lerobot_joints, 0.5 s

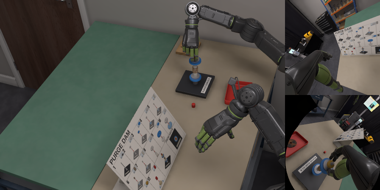R joints 103 77 -81 52 118 -108 -82, 397 -560 198, 1 1 -100, 35 94 1, 30, tips 15 24 124, 24 69 125, 6 69 125, -10 40 66, -21 39 60. L joints 114 22 -70 81 -105 103 -124, 524 75 365, 0 0 -100, -100 0 0, 96, tips 15 12 123, 21 -106 124, 4 -106 125, -13 -107 122, -28 -104 102. Torso joints 400. Base. Camera 838 887 1459, -8 -71 -70, -97 21 -10
{"right_j1.pos": 103.1, "right_j2.pos": 76.5, "right_j3.pos": -80.8, "right_j4.pos": 52.3, "right_j5.pos": 118.3, "right_j6.pos": -108.0, "right_j7.pos": -82.3, "right_grip.pos": 31, "right_thumb_x.pos": 14.9, "right_thumb_y.pos": 24.1, "right_thumb_z.pos": 124.2, "right_index_x.pos": 24.0, "right_index_y.pos": 69.2, "right_index_z.pos": 125.2, "right_middle_x.pos": 6.2, "right_middle_y.pos": 69.4, "right_middle_z.pos": 125.5, "right_ring_x.pos": -9.7, "right_ring_y.pos": 40.5, "right_ring_z.pos": 65.9, "right_little_x.pos": -21.4, "right_little_y.pos": 38.9, "right_little_z.pos": 59.7, "left_j1.pos": 114.0, "left_j2.pos": 21.8, "left_j3.pos": -70.1, "left_j4.pos": 81.4, "left_j5.pos": -104.5, "left_j6.pos": 102.7, "left_j7.pos": -124.0, "left_grip.pos": 100, "left_thumb_x.pos": 15.0, "left_thumb_y.pos": 12.0, "left_thumb_z.pos": 123.1, "left_index_x.pos": 21.1, "left_index_y.pos": -105.6, "left_index_z.pos": 124.2, "left_middle_x.pos": 3.9, "left_middle_y.pos": -106.2, "left_middle_z.pos": 125.3, "left_ring_x.pos": -12.6, "left_ring_y.pos": -106.9, "left_ring_z.pos": 121.5, "left_little_x.pos": -28.2, "left_little_y.pos": -104.4, "left_little_z.pos": 102.2, "t1.pos": 399.7, "forward.pos": 0.0, "left.pos": 0.0, "turn_left.pos": 0.0}

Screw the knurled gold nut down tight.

{"right_j1.pos": 102.9, "right_j2.pos": 76.9, "right_j3.pos": -80.7, "right_j4.pos": 52.9, "right_j5.pos": 118.4, "right_j6.pos": -107.5, "right_j7.pos": -81.5, "right_grip.pos": 23, "right_thumb_x.pos": 14.9, "right_thumb_y.pos": 24.6, "right_thumb_z.pos": 124.4, "right_index_x.pos": 24.1, "right_index_y.pos": 60.5, "right_index_z.pos": 125.3, "right_middle_x.pos": 6.2, "right_middle_y.pos": 60.6, "right_middle_z.pos": 125.5, "right_ring_x.pos": -9.8, "right_ring_y.pos": 40.5, "right_ring_z.pos": 65.9, "right_little_x.pos": -21.6, "right_little_y.pos": 38.9, "right_little_z.pos": 59.4, "left_j1.pos": 114.0, "left_j2.pos": 21.8, "left_j3.pos": -70.1, "left_j4.pos": 81.4, "left_j5.pos": -104.5, "left_j6.pos": 102.6, "left_j7.pos": -124.1, "left_grip.pos": 100, "left_thumb_x.pos": 15.0, "left_thumb_y.pos": 12.0, "left_thumb_z.pos": 123.1, "left_index_x.pos": 21.1, "left_index_y.pos": -105.6, "left_index_z.pos": 124.2, "left_middle_x.pos": 3.9, "left_middle_y.pos": -106.2, "left_middle_z.pos": 125.3, "left_ring_x.pos": -12.6, "left_ring_y.pos": -106.9, "left_ring_z.pos": 121.5, "left_little_x.pos": -28.2, "left_little_y.pos": -104.4, "left_little_z.pos": 102.2, "t1.pos": 399.7, "forward.pos": 0.1, "left.pos": 0.0, "turn_left.pos": 0.0}
